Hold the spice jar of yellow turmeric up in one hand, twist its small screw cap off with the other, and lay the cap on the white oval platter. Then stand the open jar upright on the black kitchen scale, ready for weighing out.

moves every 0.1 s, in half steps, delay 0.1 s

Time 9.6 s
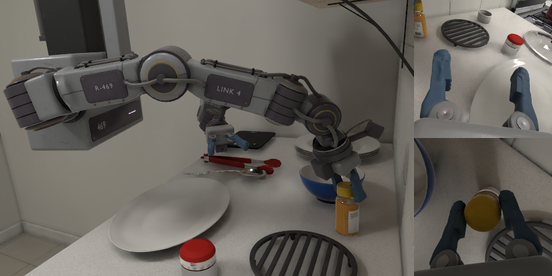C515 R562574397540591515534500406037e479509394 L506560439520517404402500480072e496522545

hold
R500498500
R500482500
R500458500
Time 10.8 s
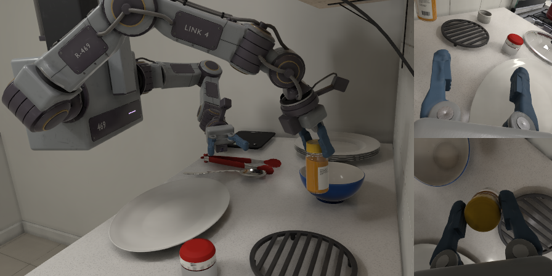C515 R546553405540590517539500408037e468481394 L506560439520517403402500480072e496522545

R373500565500484502500
R375500563501484504500
R382502559501486504500
R393502551500488502500
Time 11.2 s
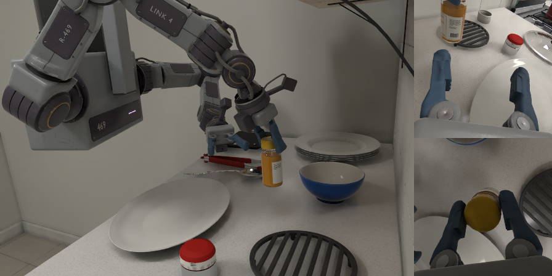C515 R525553416538590520547499412037e456468396 L506560439520517403402500480072e496522545

R416502541500492502500
R438500531500494502500e468478516
R465500518
hold
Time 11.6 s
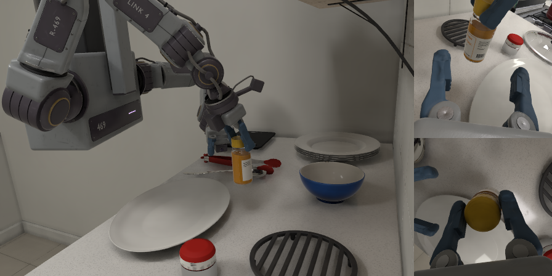C515 R512553423537590522551500414037e448462398 L506560439520517404402500480072e496522545

hold
hold
hold
L503504481500500500489
L507508460
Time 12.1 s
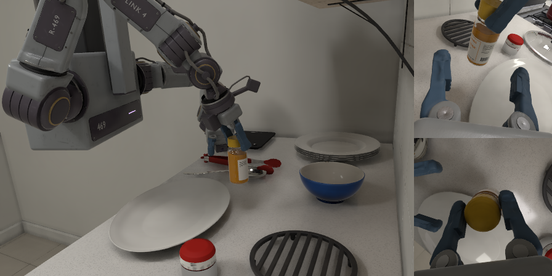C515 R511553423536591522552500414037e447461399 L506560439520517404402500480072e496522545

L513512433
L516516418
L516516418
L514514429
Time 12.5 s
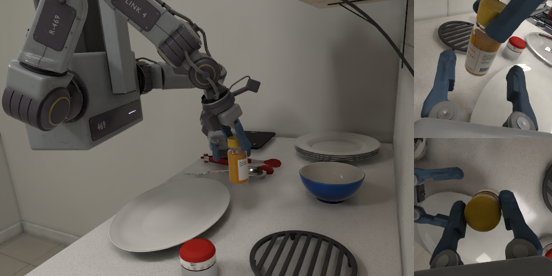C515 R511553423536591522552500414037e447461399 L508562430520517403402500480061e501524536

L511510445
L507506458
L506504475
L502502487
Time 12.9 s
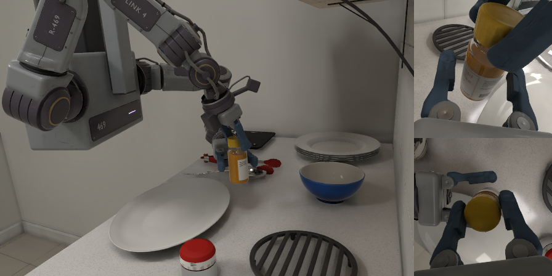C515 R511553423536591522552500414037e447461399 L510564419520517403402500480061e504526526

hold
hold
L500500500500500500460
L500500500500500500460
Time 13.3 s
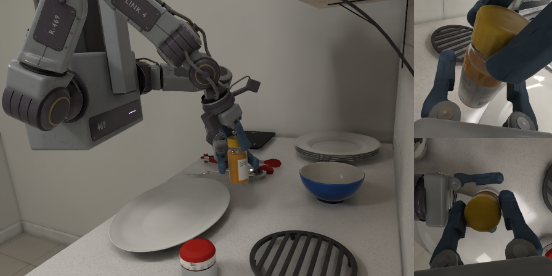C515 R511553423536591522552500414037e447461399 L510564418520517404402500480061e504527524

L500500500500500500460
L500500500500500500460
L500500500500500500460
L500500500500500500460
